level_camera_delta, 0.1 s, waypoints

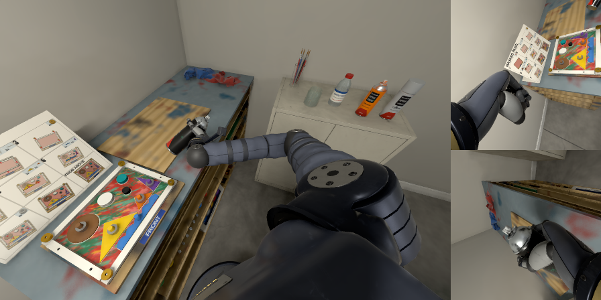R -131 432 518, -52 -16 84, 37 84 39, 35, tips 14 22 123, 21 75 124, 4 69 125, -12 74 122, -28 101 104. L -578 257 -139, 0 100 0, 34 0 -94, 0, tips 21 -44 81, 17 -48 125, 6 -43 75, -10 -40 66, -22 -39 60. Base. Head -40 49. Camera 1498, 0 75 66, 100 0 0

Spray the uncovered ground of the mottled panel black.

R498503494492503514486t504524495i500485497m501491497r500495499l501502499 L500500500500500500500t501500500i501500500m500500500r500500500l500501501 B500500500 E499500
